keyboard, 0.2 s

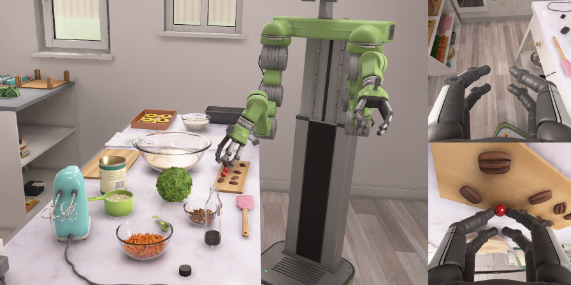R 51 571 1573, -48 86 -17, 33 0 -94, 16, tips 18 -15 146, 18 17 147, -18 11 145, -18 -11 145. L 507 363 1344, -14 71 -69, -98 0 20, 31, tips 18 24 147, 18 -23 147, -18 -24 147, -18 23 147. Base. Camera 1519, 1 30 95, 100 -3 0

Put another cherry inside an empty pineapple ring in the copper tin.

R> r1 x15 L> x1
